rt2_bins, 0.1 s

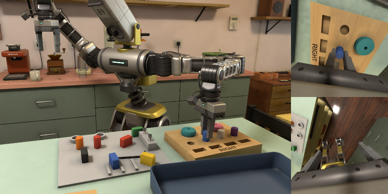R 358 -187 324, 0 0 -100, 0 -100 0, 110. L 244 510 63, 1 0 -100, -56 -83 -1, 23. Base. Camera 1003 765 408, -80 -54 -27, -56 83 1

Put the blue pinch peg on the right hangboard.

0 128 128 128 128 128 128 0 128 128 126 128 128 128 255 128 128 128
